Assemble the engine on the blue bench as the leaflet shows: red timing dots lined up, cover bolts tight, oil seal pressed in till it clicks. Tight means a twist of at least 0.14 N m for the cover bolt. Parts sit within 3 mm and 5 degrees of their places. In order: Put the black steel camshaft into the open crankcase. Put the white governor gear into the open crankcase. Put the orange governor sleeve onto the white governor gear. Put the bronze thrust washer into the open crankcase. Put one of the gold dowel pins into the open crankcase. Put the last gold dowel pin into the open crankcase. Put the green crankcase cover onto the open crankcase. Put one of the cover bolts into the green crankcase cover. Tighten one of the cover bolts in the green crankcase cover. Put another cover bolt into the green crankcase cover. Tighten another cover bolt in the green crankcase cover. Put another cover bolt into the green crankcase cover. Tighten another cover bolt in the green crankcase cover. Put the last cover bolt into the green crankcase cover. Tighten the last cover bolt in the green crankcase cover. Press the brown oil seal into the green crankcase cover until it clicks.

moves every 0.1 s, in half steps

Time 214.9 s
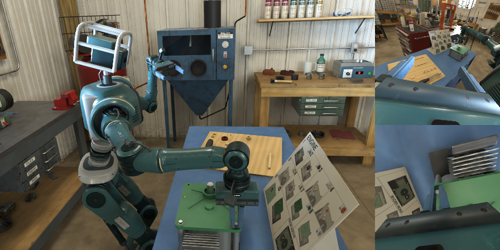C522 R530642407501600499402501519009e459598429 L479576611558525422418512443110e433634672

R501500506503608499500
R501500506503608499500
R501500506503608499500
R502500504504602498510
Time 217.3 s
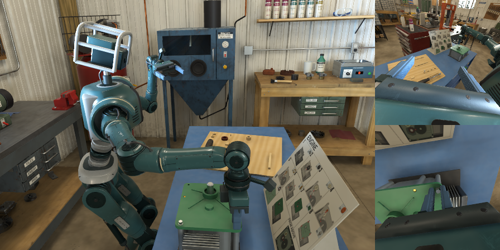C522 R530642407500600500508500400016e459598429 L479576611558525422418512443110e433634672

R500500500498390499500
R500500500499392502500
R502500501499392502500
R500500500500390500500
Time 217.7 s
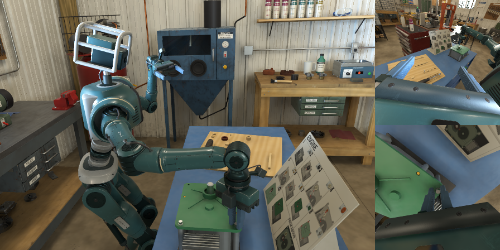C522 R530642407500600500577500436016e459598429 L479576611558525422418512443110e433634672

R500500500498390499500
R500500500497392501500
R500500500497392501500
R500500500499392502500
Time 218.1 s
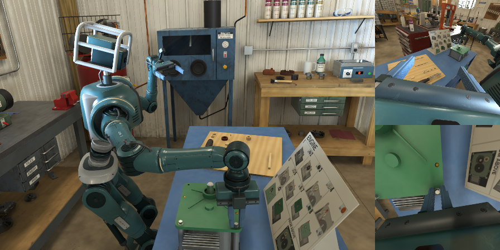C522 R530642407501600500599499512016e459598429 L479576611558525422418512443110e433634672

R498500499499392502500
R500500500500398500500
R500500500500436500500
R500500500500476500500
